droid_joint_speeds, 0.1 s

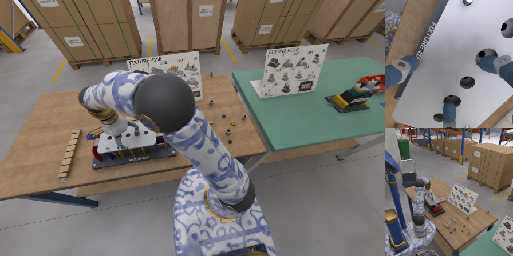R joints -54 28 -4 93 2 58 50, 371 377 155, 1 0 -100, 100 0 1, 79, tips 0 -48 146, 41 25 147, -40 24 146. Torso joints 523. Base. Camera 9 139 714, 54 -10 -83, -18 -98 0

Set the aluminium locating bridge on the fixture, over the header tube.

[0.12, -0.33, -0.03, 0.07, -0.01, 0.26, -0.14, 0.42, 0.000, -0.018, 0.000, 0.021, 0.011, -0.001, -0.028, 0.020, 0.002, 0.000, 0.000, 0.000, 0.00]
